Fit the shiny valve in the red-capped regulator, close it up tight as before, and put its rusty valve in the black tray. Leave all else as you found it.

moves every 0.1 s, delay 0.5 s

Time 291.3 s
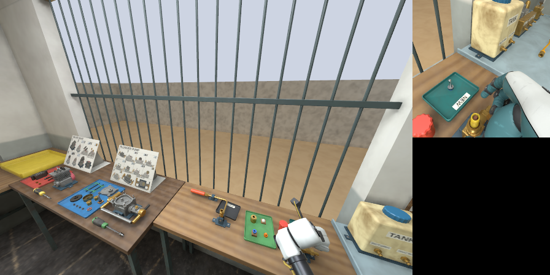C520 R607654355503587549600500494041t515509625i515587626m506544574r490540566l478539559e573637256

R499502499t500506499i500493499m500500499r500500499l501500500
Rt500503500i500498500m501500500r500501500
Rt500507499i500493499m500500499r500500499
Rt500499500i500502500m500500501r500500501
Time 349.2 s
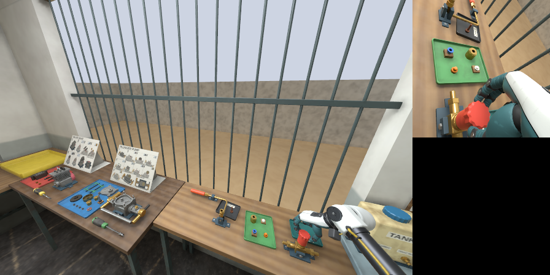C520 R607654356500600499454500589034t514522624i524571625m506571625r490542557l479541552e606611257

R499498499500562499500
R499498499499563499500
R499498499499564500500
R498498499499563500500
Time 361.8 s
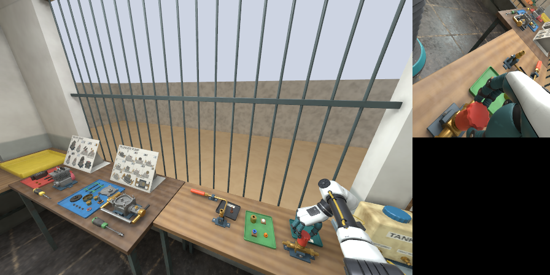C520 R607654356500600500400500508038t515519624i524572626m506572626r490540566l479539560e590602291

R499498499500516499500r500500497l501501497
R500498498501529499500
R499498498501538500500r500500497l500500498
R500498498501542501500l500500498
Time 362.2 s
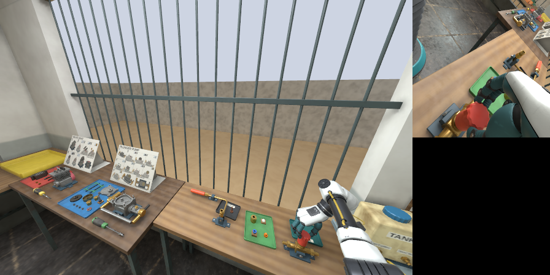C520 R607654356500600500400500508035t515521624i524571625m506571625r490540564l479539558e590602291

R499498499500547501500
R499498499500549500500t502522494r500501497l500501498
R499498499500548500500
R499498499501548500500
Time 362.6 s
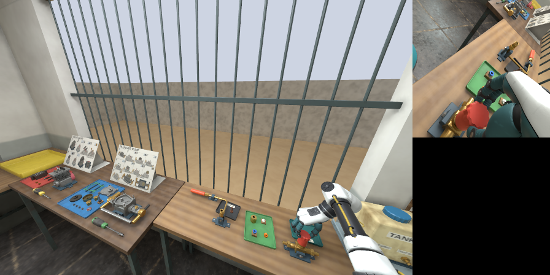C521 R608654356501600500403501526034t515521624i524570625m506570625r490540561l479540555e594607283

R498498499501547500500r500501499l500501499
R498498499501547500500
R498498499501547500500
R499498499500551500500r499502499
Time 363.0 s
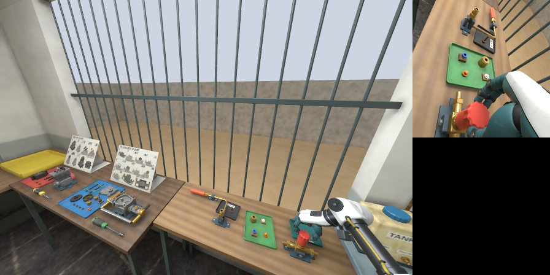C520 R607654356500600499434501575034t514521624i524571625m505571625r490540558l479540553e604611263

R499498499500556500500
R499498499500561499500
R499498499500563499500
R499498499499564499500
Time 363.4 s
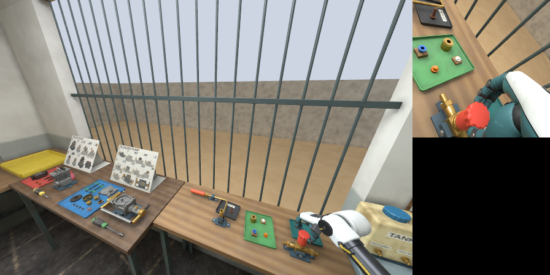C520 R607654356500600500490500600034t513522624i524570625m505571625r490541557l478541552e604615253

R498498499499564500500
R498498498499563500500
R498498498499561500500
R498497498499543499500
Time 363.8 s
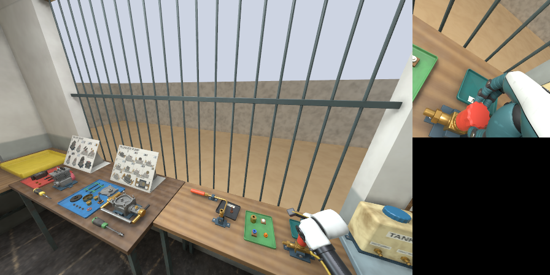C520 R607654356499600501557500582034t514521624i524570626m505571625r490543556l478542551e588628258

hold
hold
hold
R498498499500499500500t502518496i499490497m500490497
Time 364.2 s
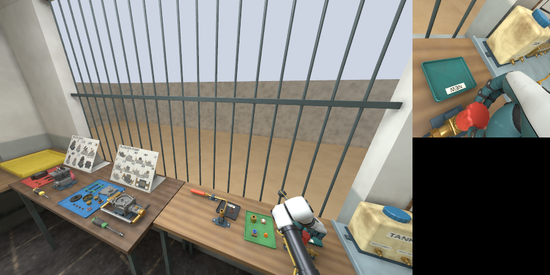C520 R608654356499600501599501513034t514521624i524570625m505571625r490543556l478542551e569630276

R498498499500497500500t501507499i500496499m500496499
R498498499500494500500t500499500i500501500m500501500
R498498499500488500500t499497500i500503500m500503500
R498498499500472500500t499495500i499504500m500505500
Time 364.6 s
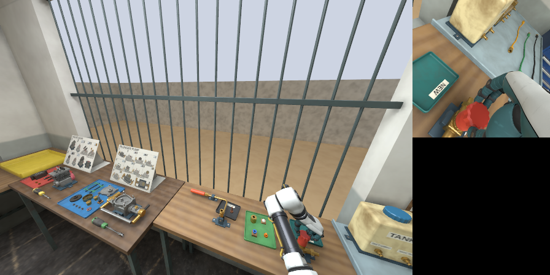C521 R608654355500600501597500476034t514521624i524570626m505571625r490543556l478542551e564626285

R499498499500454500500t499493500i500507500m500507500r500499502l500499503
R500498499500443500500t500496500i500507500m501506500r500498506
R500497498500440500500t501498500i500503500m501503500r500499504l501497504
R500498499500439500500r501497504l501499504
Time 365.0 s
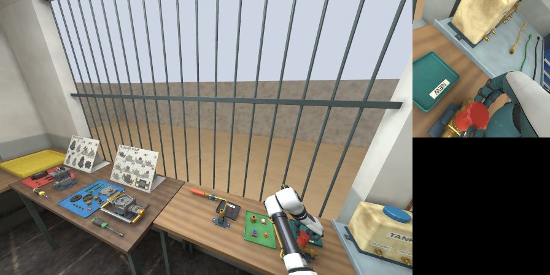C520 R608654356500600501598500479036t515521624i524572625m505572625r490543556l478542551e564626285

R499498499501439500500m500499500r500498504l500500503
R499498500501439500500i500499500l500500503
R498497499501442500500r500500502
R498497499501445500500t500501500r500500502
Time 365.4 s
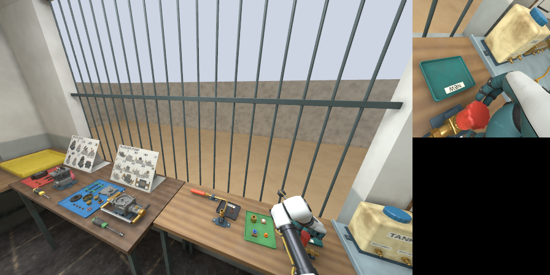C521 R608654356500600500595500530049t514514624i524579626m506579626r490542558l478541553e571632272

R499497500501450501500r500501501l501500501
R500497500500453501500r500501501
R500497501500454501500r500501501
R500498500500455501500
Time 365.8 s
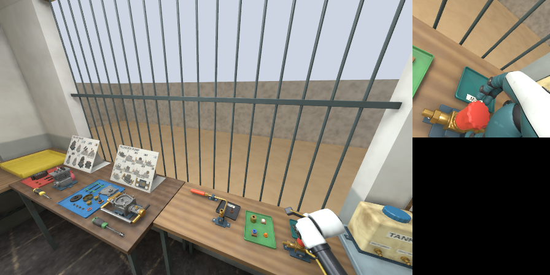C520 R607654356500600500545500589050t515514624i524579626m506579626r490539564l478540558e592626256

R500498500500454501500
R500498500500452500500
R499497500500451500500
R498498500500454500500
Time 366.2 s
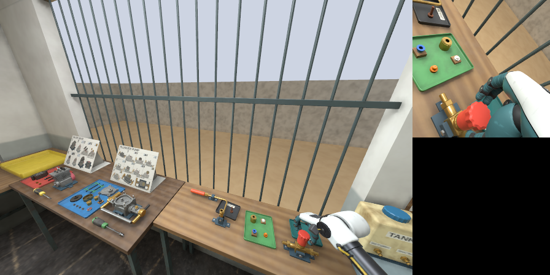C520 R607654356501600500478500597049t515515624i524579626m506579626r490540565l479539559e605614254

R498498499500458500500
R498498499500464499500
R498497498500476499500
hold
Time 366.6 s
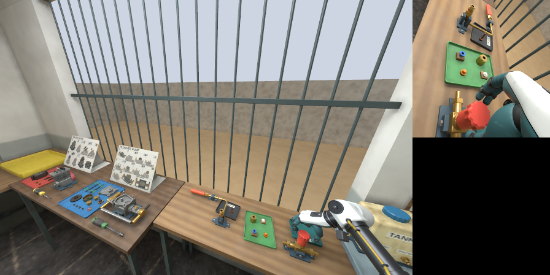C520 R607654356500600500426500567049t515515624i524579626m506579626r490540566l479539559e602611266

R500498496499498499500
R500498497
hold
Rt500501500i500499500m500498500
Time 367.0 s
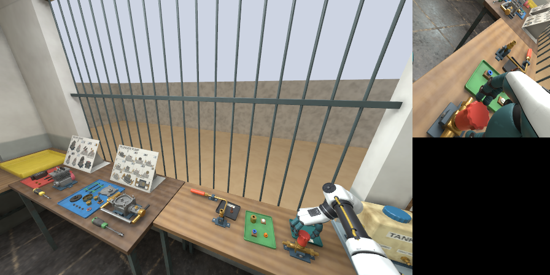C521 R607654356499600501401499517049t515515624i524579626m506579626r490540566l479539559e592605287

Rt500505500i500495500m500495500
Rm500495500
Rt500505500i500495500m500494500
Rt500504500i500494500m500494500
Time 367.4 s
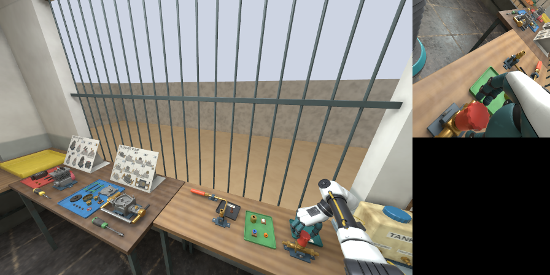C520 R607654356500600500400500507049t515515624i524579626m506579626r490540566l479539559e590602291

Rt500499500i500494500m500494500
Rt500500499i500499500m500499500
Rt501510498i499496499m500496498r500500499l500500499
Rt501520496i499493498m500492497r500500497l500500497
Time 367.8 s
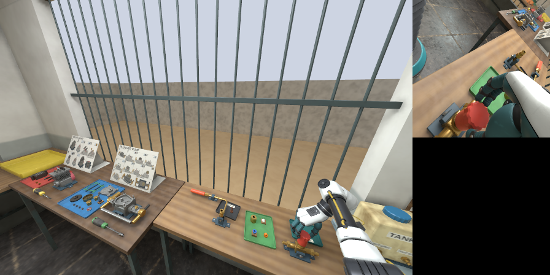C521 R607654356500600500400500508042t515518624i524575626m506575626r490540566l479539559e590602291

Rt502525494i499489497m500489496
Rr500500497
R499497498500509500500i499488497m499488496r500500497l501501498
R499498498500523500500l501501498
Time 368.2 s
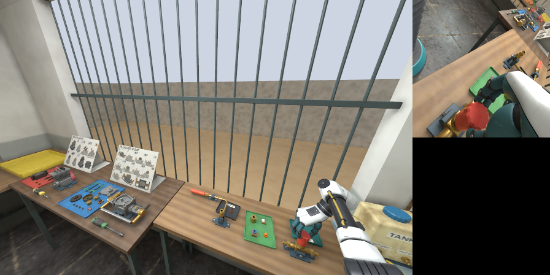C520 R607654356500600500400500508038t515518625i524571626m506571626r490540566l479539559e590602291

R499498498501534500500r500500497l501501498
R499498498501540500500m500488496r500500497l500500498
R499498498500545500500
R499498498500549500500r500501497l500500498
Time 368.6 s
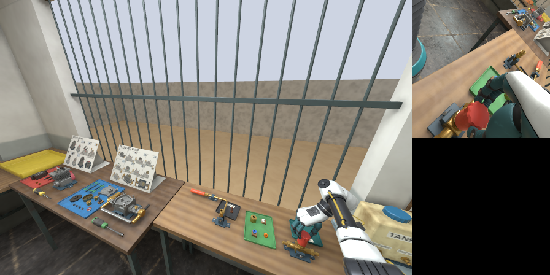C521 R607654356500600500400500508035t515521624i524571625m506571625r490540563l479539557e590602291

R499498498500550500500
R498498498501547501500
R498497498501546501500t504522495r499501499l500501499
R498497499501546500500
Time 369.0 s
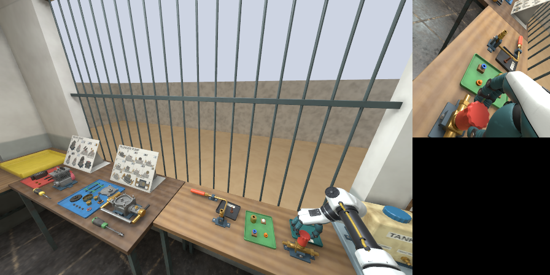C520 R608654356501600500410500544035t514521624i524571625m506571625r490540560l479540554e598609276

R498498499501547500500
R498498499501550500500i498488497r500502499
R498498499500554500500
R498498499500559500500
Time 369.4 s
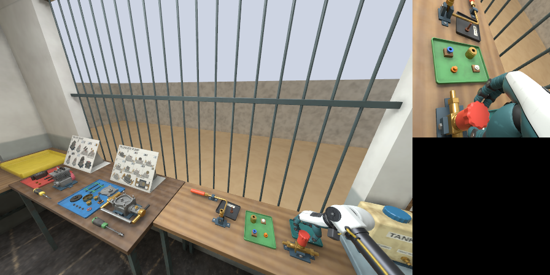C520 R607654356500600499454501589035t514521624i524571625m506571625r490541557l479540552e605612257

R498498499500562499500
R498498499499563499500
R498498499499563500500
R498498499499563500500
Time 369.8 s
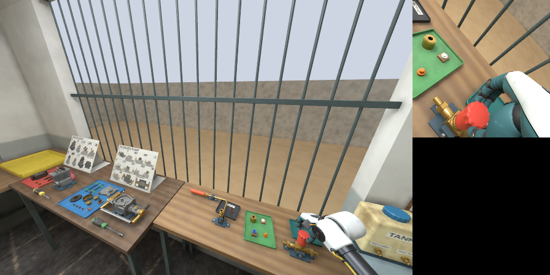C520 R607654356499600500505500600035t514521624i524571625m506571625r490542556l478541551e601619252

R498498499499563499500
R497497500499553499500
R497497500499531499500
R498497499
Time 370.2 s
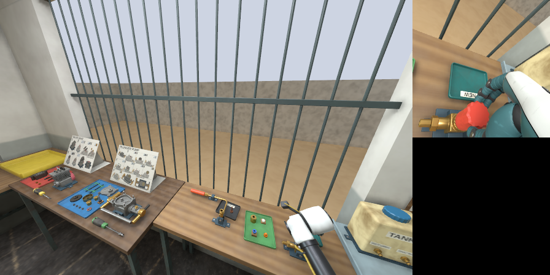C520 R608654356499600501580500560035t515521624i524571625m506571625r490543556l478541551e579632264

hold
hold
hold
hold
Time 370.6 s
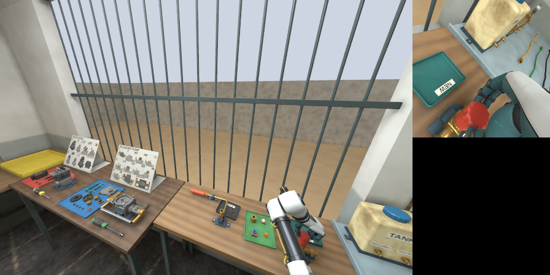C520 R608654356500600501599500485035t515521624i524571625m506571625r490543556l478541551e565627283

R498497500500499500500t502513498i499493499m500493498
R498497500500497500500t500501500i500499500m500499500
R498497499501493500500t500498500i500502500m500502500
R498498499501488500500t500496500i500504500m500504500
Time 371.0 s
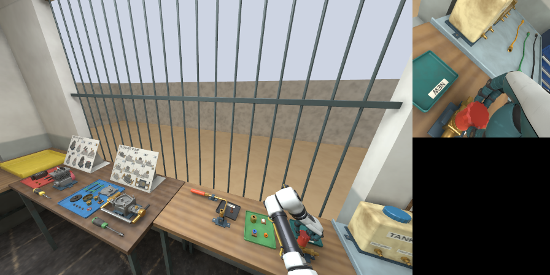C520 R608654356500600500597500475035t515521624i524571625m506571625r490543556l478541551e564626286

R499498499500471500500t500493500i500506500m500507500r500499502l500499502
R500498500500454500500t500495500i500506500m500507500r500498504
R500498498500442499500i500503500m500504500r500497505l500498505
R500498498500440499500r500499506
R499498498500439500500m500499500r500500504
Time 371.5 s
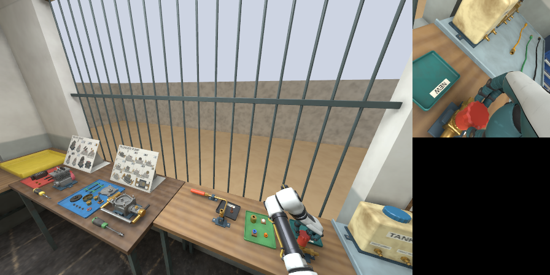C520 R607654356500600501598500481039t515520624i524574626m506573626r490543556l478541551e564626285

R499498499500439500500r500501503l501500502
R498498499501440500500r500500502l501500502
R498498499501441501500r500500502
R499498499501446501500l500500502
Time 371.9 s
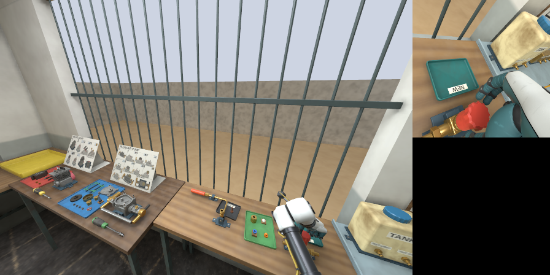C520 R608654356500600500592500539050t515515624i524579626m506580626r490541560l478540555e571632272

R500497500500450501500r500499501
R500498500500453501500r500499501
R500497500500454501500
R500498500500455501500
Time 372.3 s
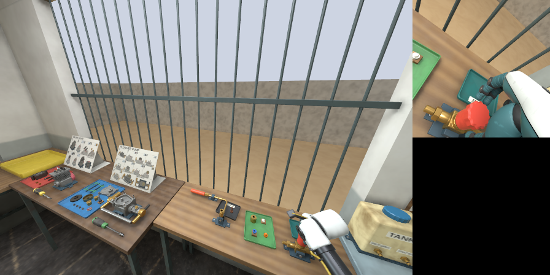C520 R607654356501600500536500593050t515514624i524579626m506579626r490541564l479539558e592626256

R500498500500454500500
R499498500501452500500
R499498500501451500500
R498498500500454500500
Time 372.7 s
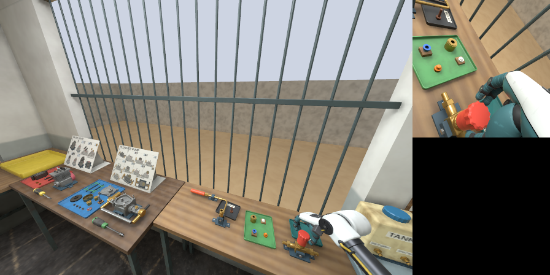C520 R607654356501600500470501595050t515514624i524579626m506579626r490540566l478539559e605614254

R498498499499457500500
R498497498499463500500
R498497498500476500500
hold
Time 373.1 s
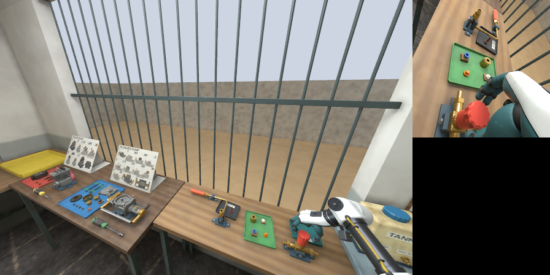C520 R608654356501600501421500561050t515514624i524579626m506579626r490540566l478539559e602611266

hold
hold
hold
R498498498
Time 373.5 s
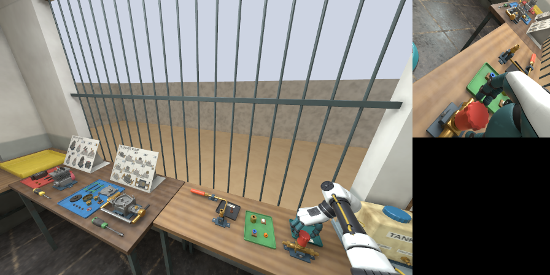C521 R607654356499600501401499512050t515514624i524579626m506579626r490540566l478539559e592604287

Rt500505500i500495500m500494500
hold
Rt500505500i500494500m500494500
Rt500504500i500494500m500494500
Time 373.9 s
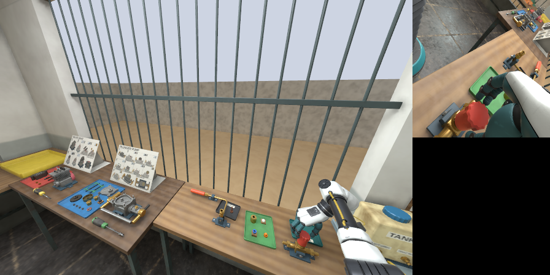C520 R607654356500600501400499508050t515514624i524579626m506579626r490540566l478539559e590602291

Rt500504500i500494500m500494500
Rt500499500i500494500m500498500
Rt500508499i499495499m500495498
Rt502522495i499490497m500489496r500500498l501500498
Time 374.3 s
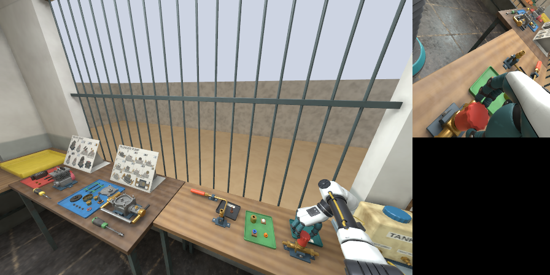C521 R607654356500600501400500508041t515518624i524575626m506574626r490540566l478539559e590602290

Rt503535489i498484495m500484493r500500497
Rt504536488i498483495m500483493l501500497
R499497498500503500500t504536487i497481494m499481492r500500497
R499498498500516499500r500500497l501500498
